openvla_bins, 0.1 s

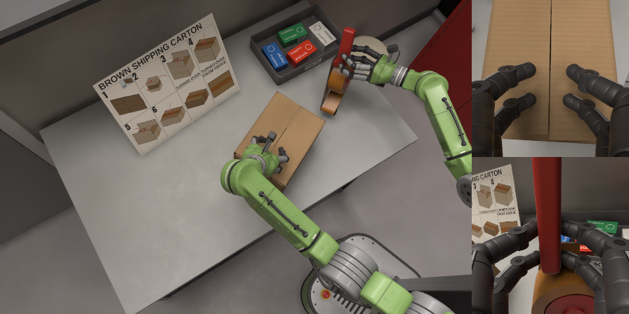R 337 -303 1169, -83 -42 37, 56 -66 50, 16, tips 18 -16 145, 18 15 145, -18 16 145, -18 -16 145. L 98 -17 1078, 34 -26 91, 84 52 -16, 30, tips 18 23 146, 18 -23 147, -18 -23 146, -18 22 146. Base. Camera 2076, 2 -33 -94

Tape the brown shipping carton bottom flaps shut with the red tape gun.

122 122 123 110 104 141 1 128 128 128 128 128 128 128 128 128 128 128 128 128 128 128 128 128 128 60 128 128 128 128 128 128 128 128 128 128 128 128 128 128 128
